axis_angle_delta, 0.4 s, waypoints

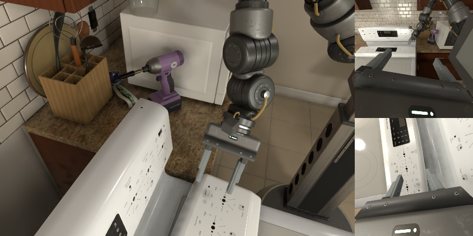R 453 -494 144, 62 -11 -77, 0 -99 14, 59. L 380 69 362, 3 -98 -18, -97 1 -23, 110. Camera 771 -491 621, -69 -21 -69, -32 95 3

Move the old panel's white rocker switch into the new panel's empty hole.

done
